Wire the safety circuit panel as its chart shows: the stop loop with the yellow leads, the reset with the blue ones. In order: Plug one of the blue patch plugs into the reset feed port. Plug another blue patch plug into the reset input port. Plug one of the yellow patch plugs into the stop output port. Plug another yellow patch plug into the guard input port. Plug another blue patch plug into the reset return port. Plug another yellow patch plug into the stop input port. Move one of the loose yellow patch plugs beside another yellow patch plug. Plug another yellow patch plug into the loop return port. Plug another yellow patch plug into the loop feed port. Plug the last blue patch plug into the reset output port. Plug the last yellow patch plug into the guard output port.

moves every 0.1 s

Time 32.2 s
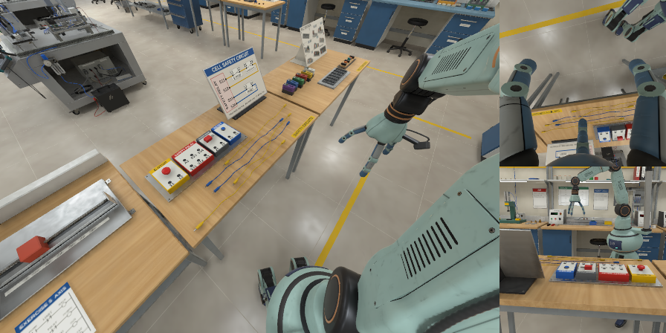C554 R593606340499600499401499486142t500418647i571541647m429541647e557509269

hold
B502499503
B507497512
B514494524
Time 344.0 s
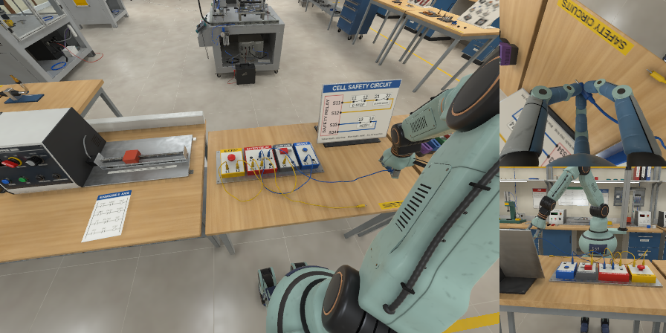C554 R644641350542591508411542482008t500489643i512504643m488503643e579526294

R474486515496488515500
R470491518496487514500
R467494519496487514500
R466496519495488514500
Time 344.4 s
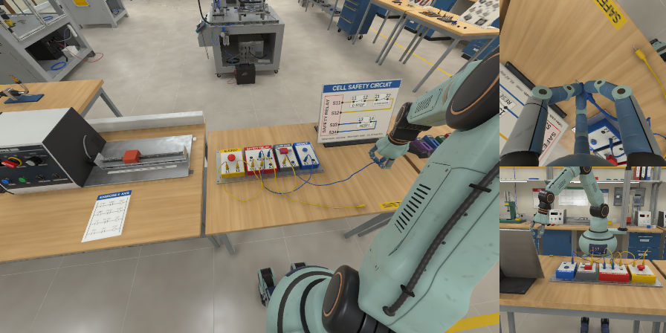C554 R631637357521597508410523464008t500489643i512504643m488503643e577525294

R466497519494488514500
R466497520493487513500
R466497520493488513500i493499497
R465498520492490514500
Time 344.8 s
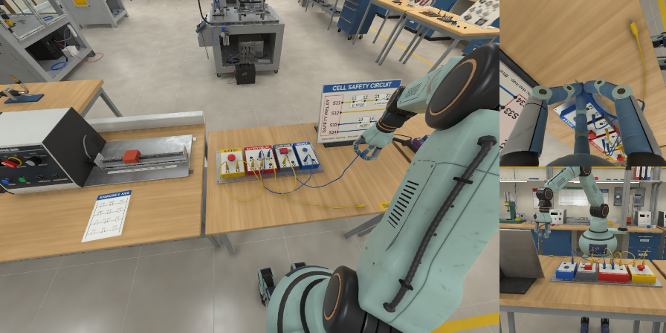C554 R616635365502600501415502447008t500489643i512504643m488503643e576529299

R466499520491493514500
R467501520491498515500m508499496
R470502518490503516500
R473503515490505516500
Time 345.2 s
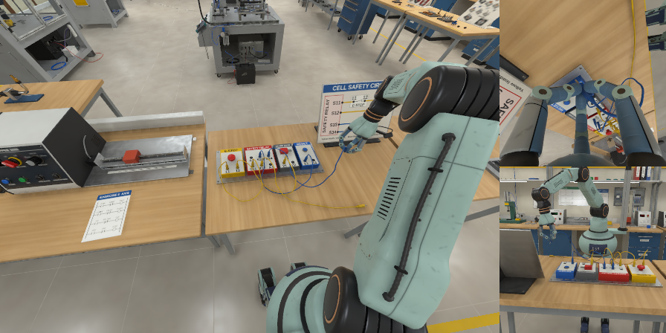C554 R601635373480597487419476447008t500489643i512504643m488503643e578539308

R476505514491507515500
R477506514492508515500
R477508514492508515500
R478518513493508515500
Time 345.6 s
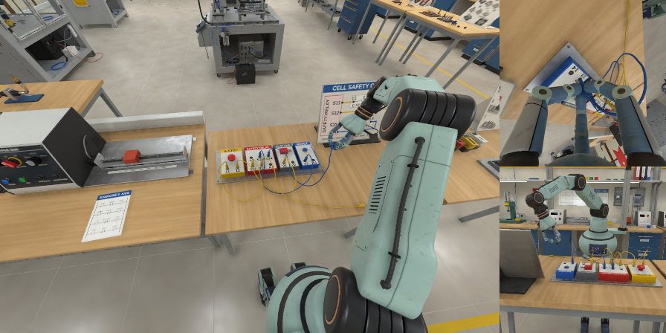C554 R590638379458588479421453461008t500489643i512504643m488503643e581552317

R479529512494508515500
R484535509495506512500
R489535506496504509500
R493529504498502506500
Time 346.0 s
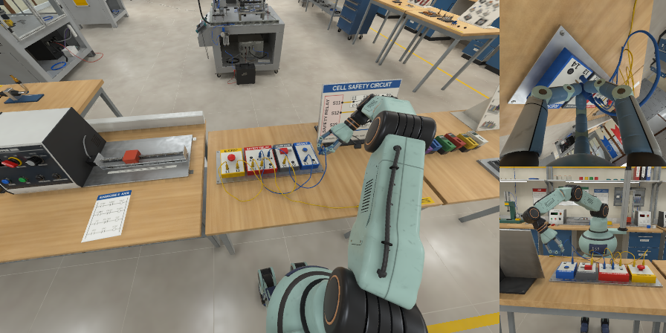C554 R584652382443578476427438471008t500489643i512504643m488503643e585569323

R496520503499501504500
R498511501500501502500
R499504500
hold
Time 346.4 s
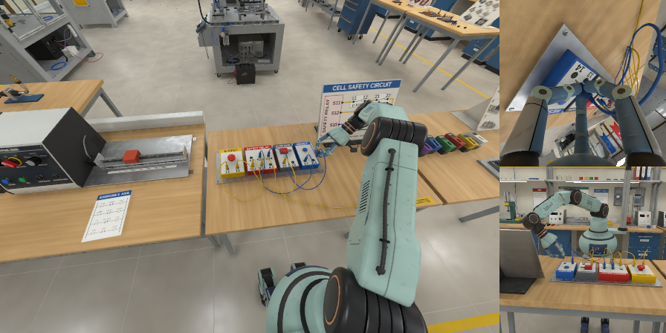C554 R583655383441577476429436471008t500489643i512504643m488503643e586574325

hold
R499504499499500500500
R498507498498500501500
R498507498
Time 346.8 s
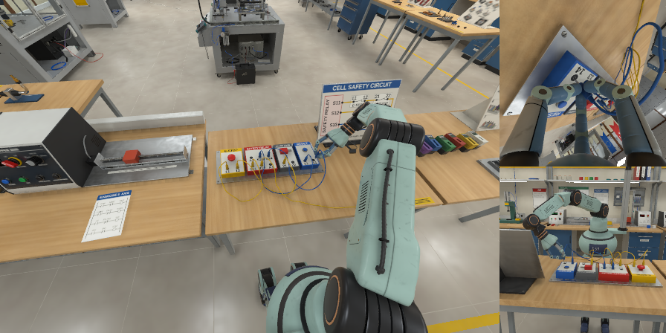C554 R582657382440576475429435472008t500489643i512504643m488503643e586575325

R500505499
R499504500
R498503500
R497503500i492500497
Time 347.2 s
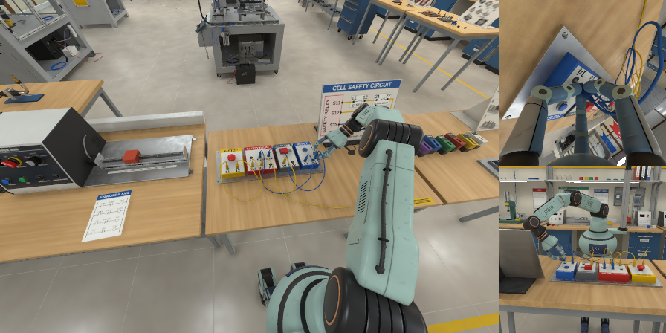C554 R581659382440576475429435472008t500489643i512504643m488503643e586576325

R497503501
hold
R500502500
Ri492499497
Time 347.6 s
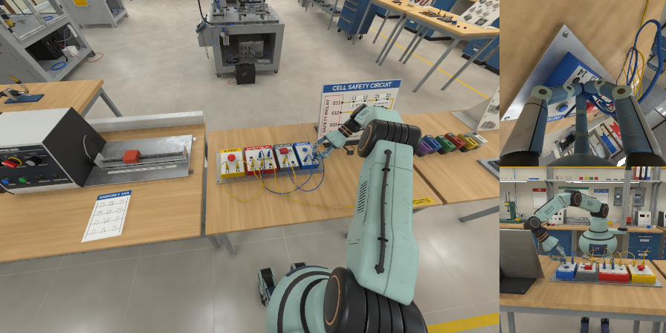C554 R581660382440576475429435472008t500490643i512504643m488504643e586577326

R500502500
hold
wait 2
Rt500504498i488496494m512496494
R501501500t500505497i487496493m513495493
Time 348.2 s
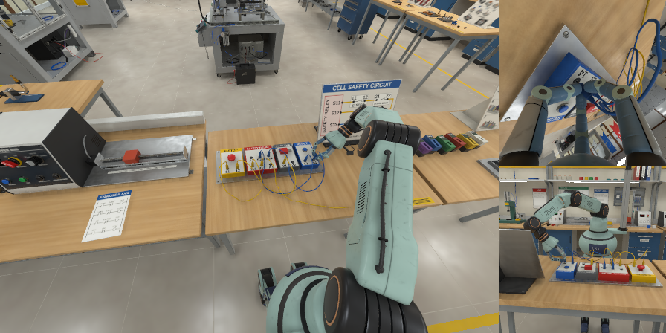C554 R581660382440576475429435472007t500490642i512504643m489504643e586577326

R501503500
R502506500i487496493
R502508501m513496493
R502509501t500501500i487496493
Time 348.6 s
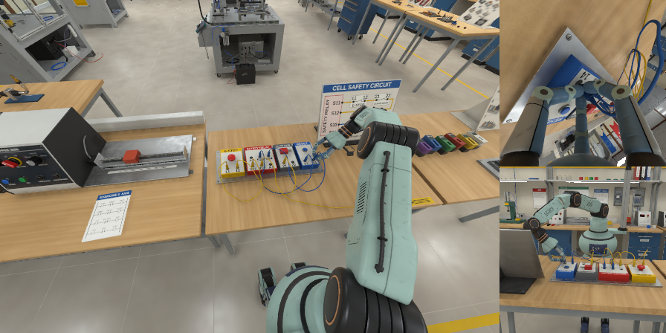C554 R582662383440576475429435472004t500493640i511503643m489503643e586579326

Rt500501500
hold
R500503500
hold
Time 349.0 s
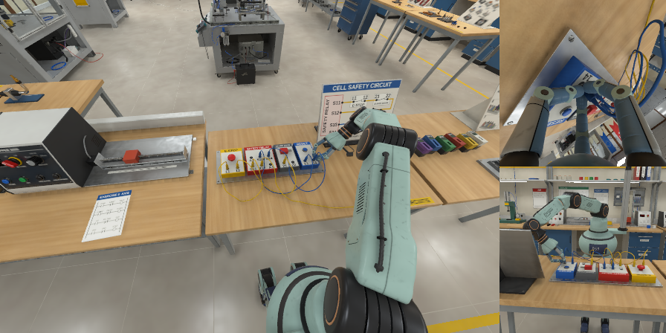C554 R582663383440576475429435472004t500494641i511503643m489504643e587580326

hold
R500500500
hold
hold
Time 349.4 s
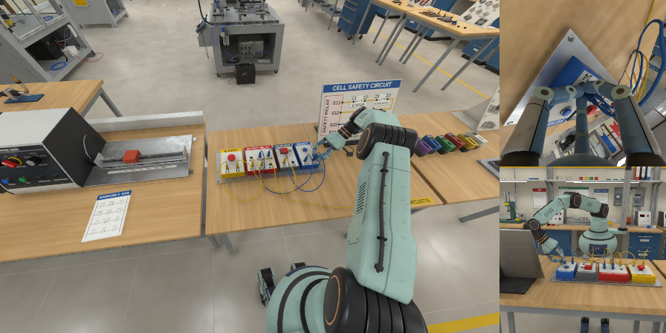C554 R582663383440576475429435472004t500494641i511502643m489504643e586580326

hold
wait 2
R501492500
R502482500t500498501i491499496m509497495
R504474499502499498500t500493503i498504500m502502499
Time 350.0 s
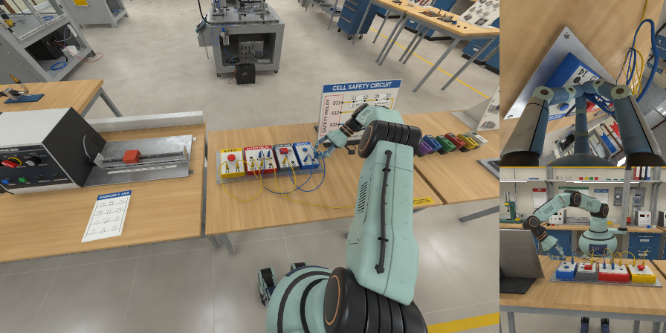C554 R582658383440576475429435472004t500492641i511502643m489503643e586577325

R506472498503499497500t500490504i503506502m497505502
R507469497503498495500t500493503i501505501m499504501
R509466495503497493500t500501500i496500499m505499499
R513464492504496490500i496498499m505498499
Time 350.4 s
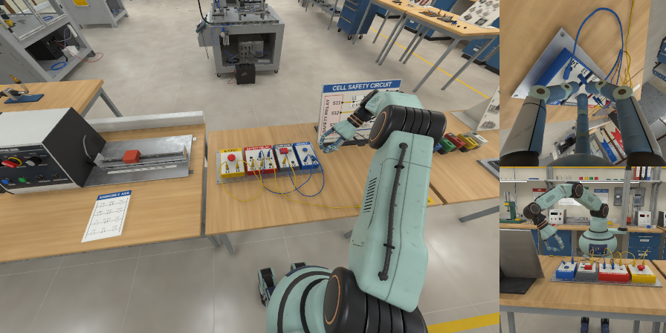C554 R586644381448583478425444466009t500486644i510506643m490506643e584564322

R518467489505494487500t500500502i501501503m499501503
R521477487506493486500t500499503i502501504m498501504
R523488487507492486500t500500503i501501503m499500503
R523494486508492485500t500503501i497499501m503498501
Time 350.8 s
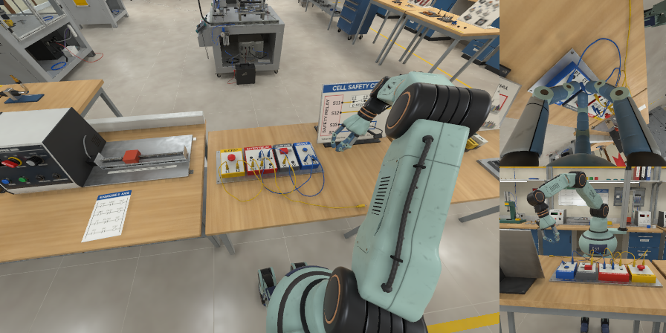C554 R596636376468593483419464453010t500487647i511507647m490506647e581548314

R524496486508492485500t500505500i496498500m505497500
R525496485508493485500t500506500i496497500m505497500
R528498484509495485500t500505500i495497500m505497500
R531499482510500485500t500505500i495497500
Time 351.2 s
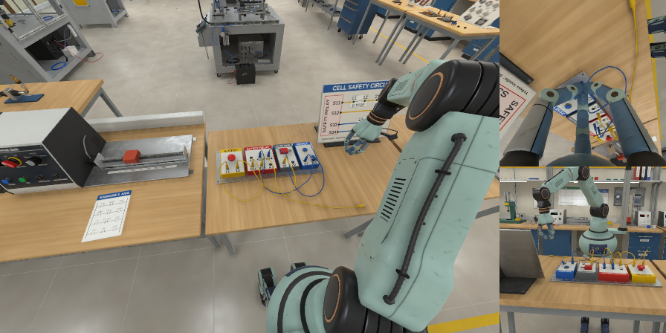C554 R609635369491599494418489443000t500492647i508504648m493504648e578536306

R533501480509504485500t500504498i496498498m505497497
R533502479508508486500t500506497i494496496m508496496
R533503480507511487500t500506497i494496496m507496496
R533504481506513488500m507496496
